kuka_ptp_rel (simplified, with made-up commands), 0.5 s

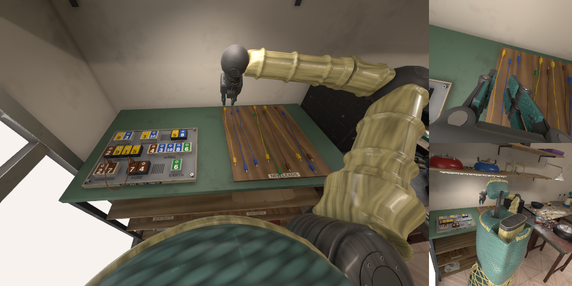R joints 118 65 79 128 75 91 83, 664 -321 189, 50 -21 -84, -39 -92 1, 26. Torso joints 497. Base. Head -22 46. Camera 125 -31 526, 64 -26 -72, -38 -93 0

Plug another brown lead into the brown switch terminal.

PTP_REL {A1 -1.77, A2 13.86, A3 -3.61, A4 -0.23, A5 -15.74, A6 -8.75, A7 -10.41}
